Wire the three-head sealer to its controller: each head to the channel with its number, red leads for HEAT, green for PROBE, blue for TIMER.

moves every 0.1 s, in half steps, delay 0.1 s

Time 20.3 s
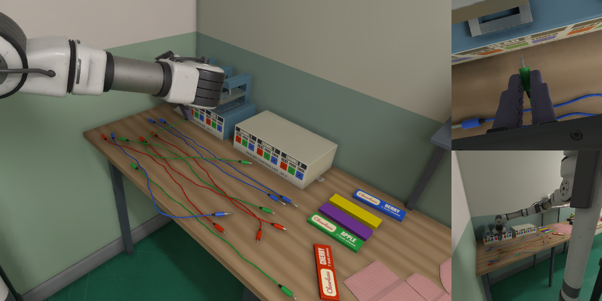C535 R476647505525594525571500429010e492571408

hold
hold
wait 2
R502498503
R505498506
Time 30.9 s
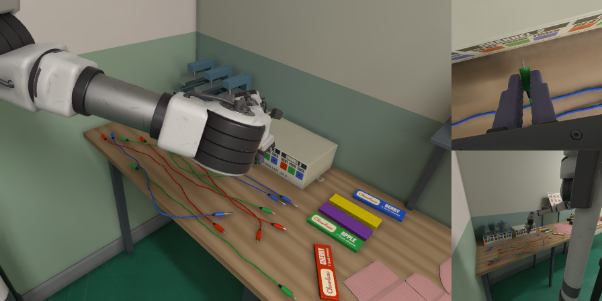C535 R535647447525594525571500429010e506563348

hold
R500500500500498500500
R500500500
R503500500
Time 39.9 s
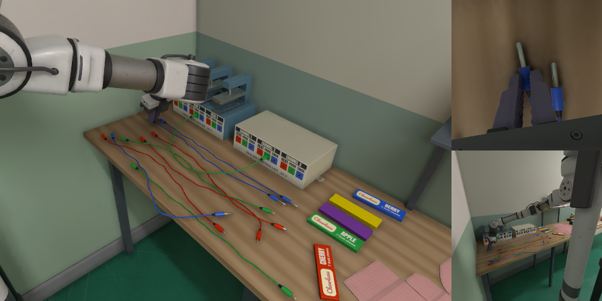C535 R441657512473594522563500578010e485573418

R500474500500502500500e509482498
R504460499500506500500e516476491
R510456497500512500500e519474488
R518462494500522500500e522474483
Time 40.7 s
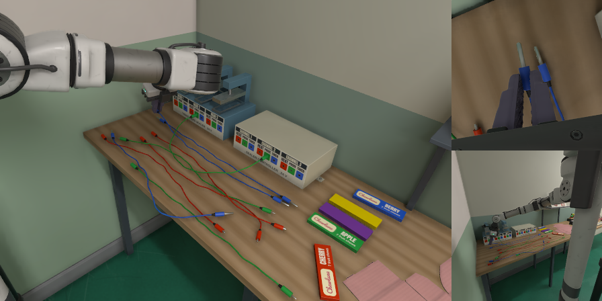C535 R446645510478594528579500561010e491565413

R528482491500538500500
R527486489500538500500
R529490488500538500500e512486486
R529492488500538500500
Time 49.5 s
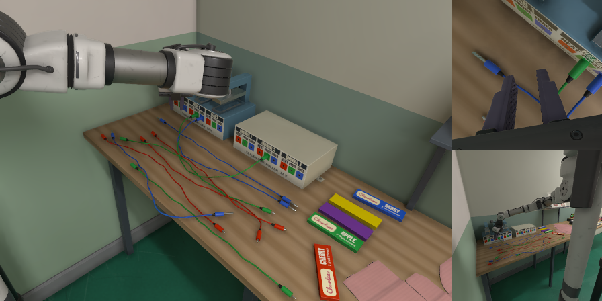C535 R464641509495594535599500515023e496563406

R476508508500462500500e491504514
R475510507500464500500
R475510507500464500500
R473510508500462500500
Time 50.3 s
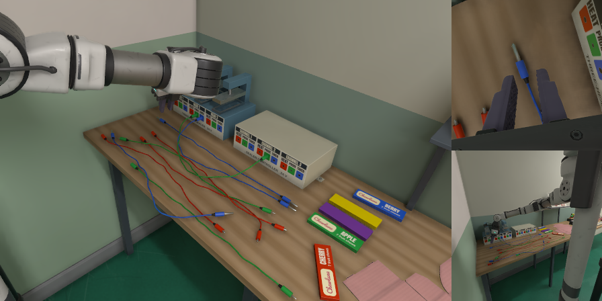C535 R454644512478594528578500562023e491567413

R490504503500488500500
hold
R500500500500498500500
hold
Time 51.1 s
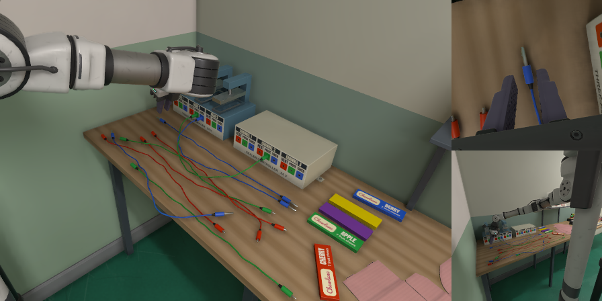C535 R451646513474594524569500572023e489567415

R500528500
R500534500500498497500
R500534500
R499530498500500500500
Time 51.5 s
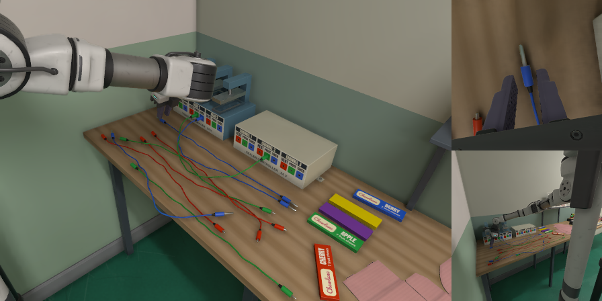C535 R451652513475594524568500573023e488570415

R502524499
R500518500
hold
hold
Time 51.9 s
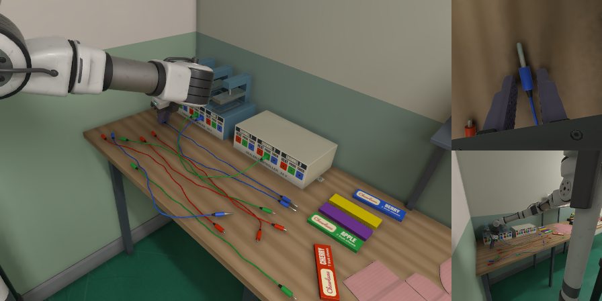C535 R451657513475594524569500573023e487574415

R503500500500500500477
hold
R500500500
hold
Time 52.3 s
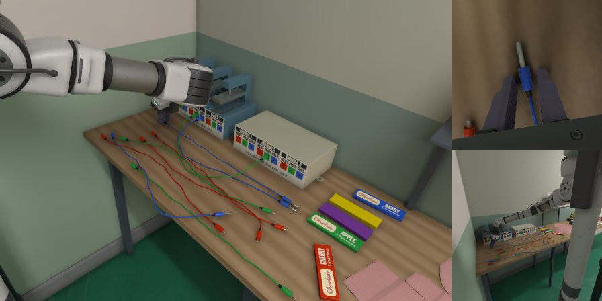C535 R451657513475594524569500573023e486574415

hold
hold
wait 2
R500486500e504486502
R497472500
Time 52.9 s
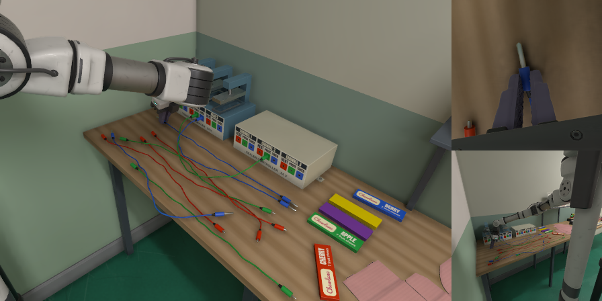C535 R451657513475594524569500573010e486574415

R489456499500504500500
R474446499500510500500
R452440499500518500500
R429440496500526500500e504460512
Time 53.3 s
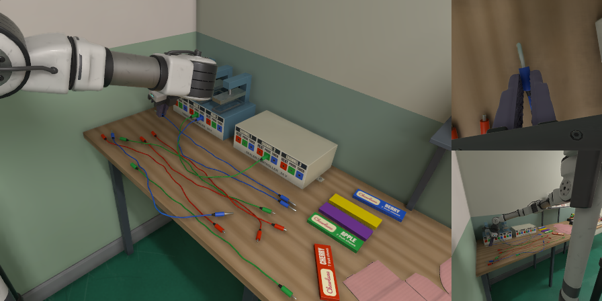C535 R448648513476594525571500570010e489569415

R416440496500530500500e495456524
R412438497500532500500e488460530
R422442497500532500500e487468525
R438452497501530502500e485474524
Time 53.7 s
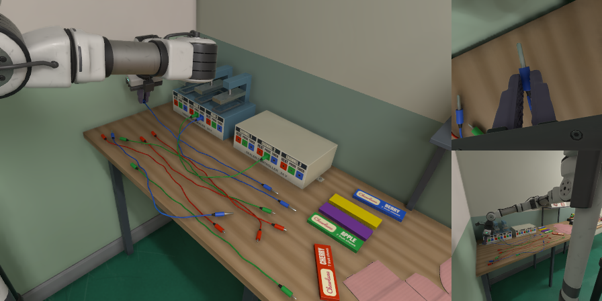C535 R432635512482594530584499554010e488560419

R474474499500532503500e491484514
R507494502498534501500
R530510502498536501500
R540514502500538500500
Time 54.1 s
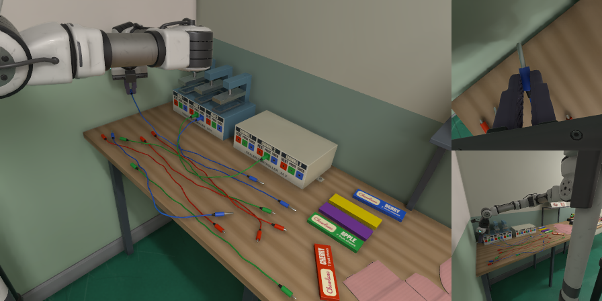C535 R425629512488594533594499535010e486556422

R547516502500540500500
R547516502500540500500e504506495
R545516503500538500500e502506496
R544516504500538500500e502506496
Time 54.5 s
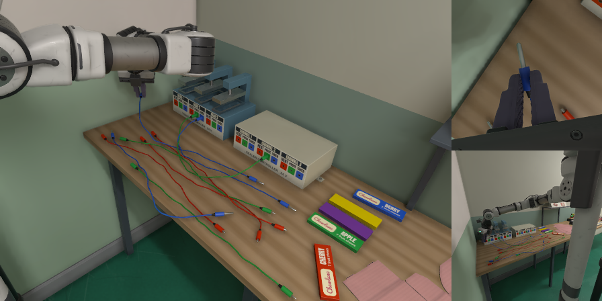C535 R434632512499594535600500503010e487558421

R545516503500538500500
R544516502500538500500
R544516502500540500500
R544516502502540499500
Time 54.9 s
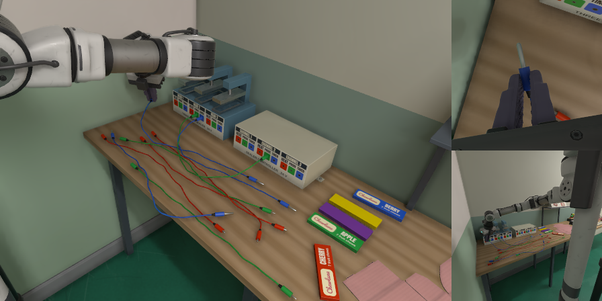C535 R444636513509594534597500475010e488561420

R544516502499538498500e497506500
R544516502500538500500e495504504
R543514500500538500500
R540516500500536500500
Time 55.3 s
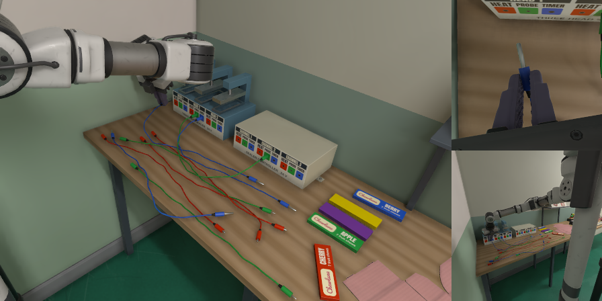C535 R452639513517594530587500451010e487563420

R536522505500528500500
R529530508500518500500
R520532510500510500500
R513528510
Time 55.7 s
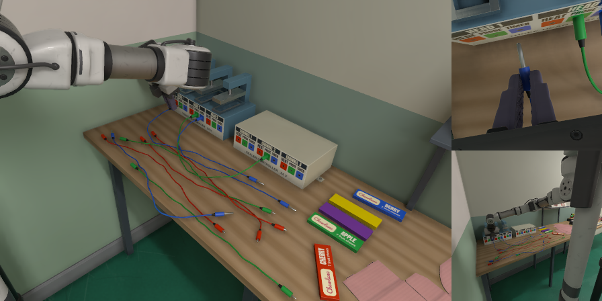C535 R460643514524594525573500432010e485566421

R506516505
hold
hold
hold
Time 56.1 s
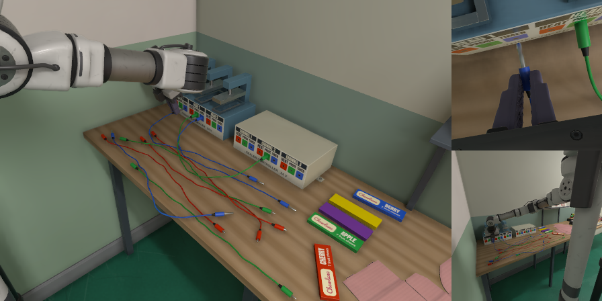C535 R463648515524594525571500430010e484569421

hold
R500498503
R501498504
R505500506
R506500508
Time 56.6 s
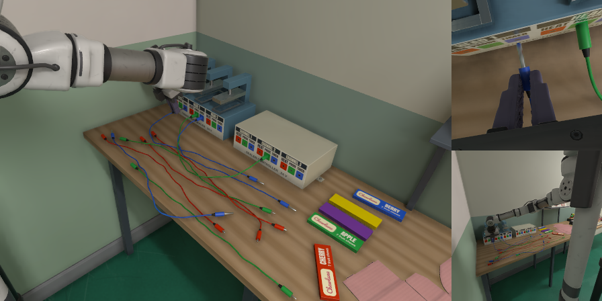C535 R463647516524594525571500430010e483568421

R506500508
R509500508e498492507
R509500508
R509500508
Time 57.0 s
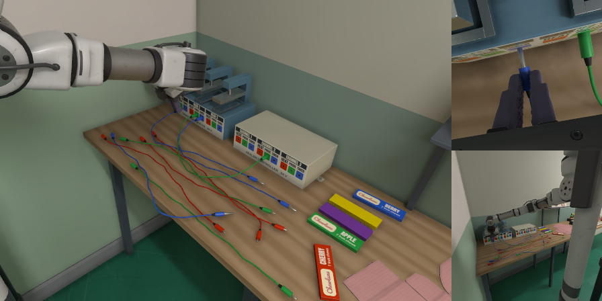C535 R465648518525594525571500430010e483568422

R509500508
R510498510
R510500510502500499500
R511500511503500498500
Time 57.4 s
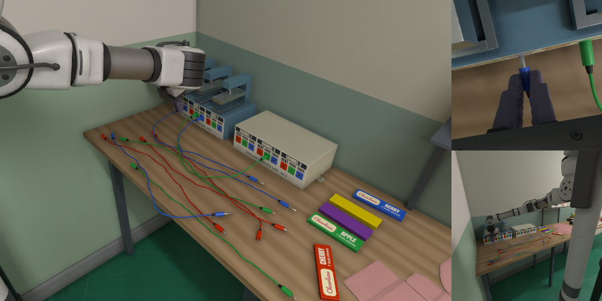C535 R466648519524594524571500430010e482568423

R511498511
R513498513503500498500
R515498516504500495500
R518498517
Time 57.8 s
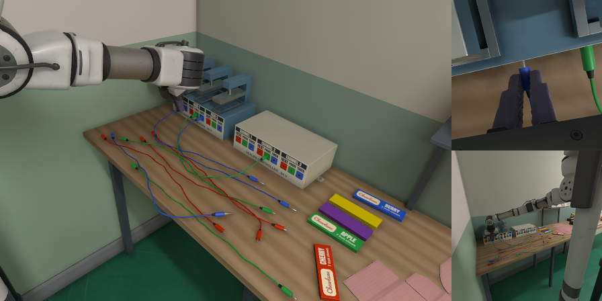C535 R467648520524594524571499430010e481568424

R519498518
R518498517
R514498515506500495500
hold
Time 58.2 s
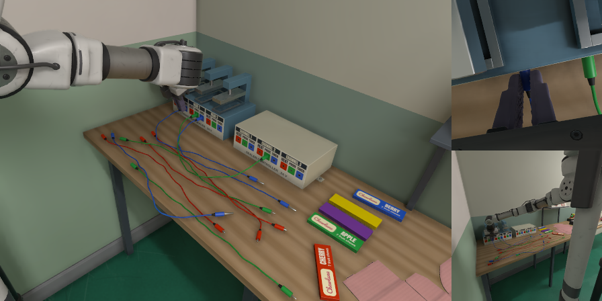C535 R468648521525594524571499430010e480568425

hold
R506498505504500499500
R499498498501500502500
R498498497
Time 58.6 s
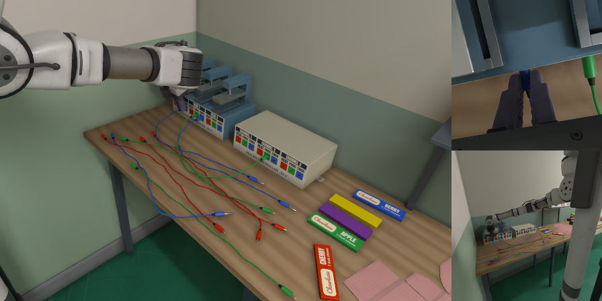C535 R468648521525594524571499430010e481568424

hold
hold
R500498500
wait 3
R499498498500500500510
R499498498500500500507
hold
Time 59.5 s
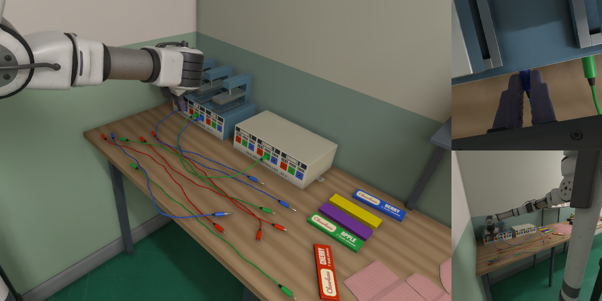C535 R468648521525594524571499430010e481568424

hold
hold
hold
R499498498
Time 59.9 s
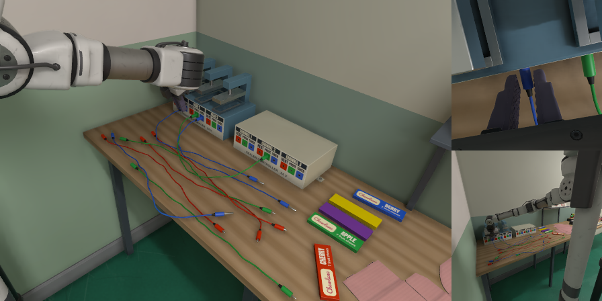C535 R468647521525594524571499430017e481568424

R495486494
R493472488500502500506
R499464478500506500500
R512466466500512500500
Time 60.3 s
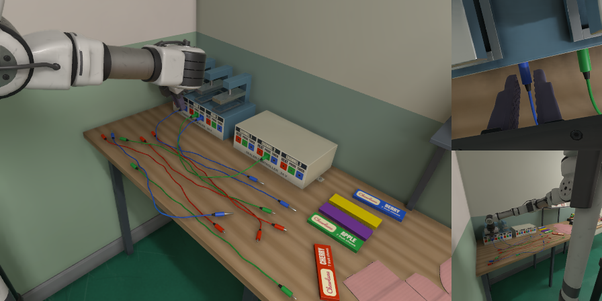C535 R467644520525594524571499429017e483567423

R532480453500520500500e533488467
R548494441500528500500e536494458
R558500431500536500500e536500452
R561500425500538500500e537502444
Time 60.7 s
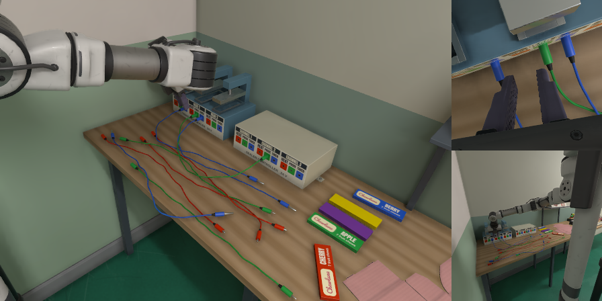C535 R473640510529594521560500420023e489565416

R563500424498538501500e536500442
R562500423498538501500
R562500423500538500500
R562500423500538500500e527504439
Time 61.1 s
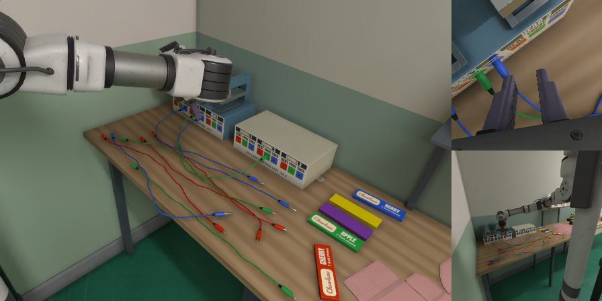C535 R486639494533594512535500406023e497565404

R562500423500538500500e523502442
R563500424500538500500e522498440
R562502423500538500500
R562502423500540500500
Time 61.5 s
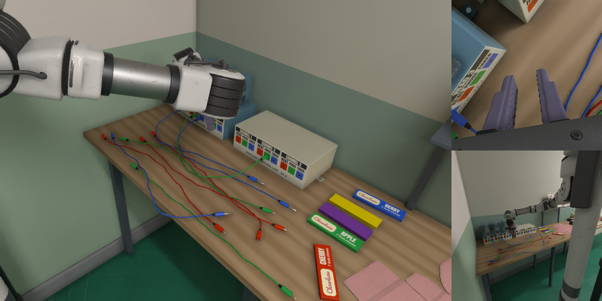C535 R498639479535594504511500401023e502566390

R560506424500540500500e512506443
R560508424497538500500e510504444
R560510424497538500500e507506447
R560514424500538500500e504508446
